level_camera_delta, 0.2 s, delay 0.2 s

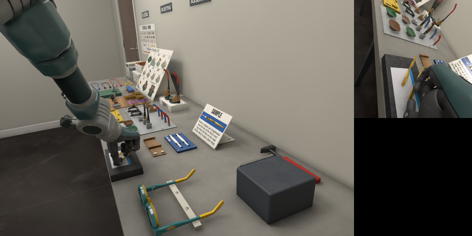R -186 363 638, 2 100 6, 27 -7 96, 8, tips 18 31 106, 18 63 106, 7 45 63, -10 43 56, -22 42 51. Base. Camera 382, -3 35 94, 100 7 0

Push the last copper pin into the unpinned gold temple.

R500502500500500500508t500494501i499506501m500500502r500499501l501499500 B500500500
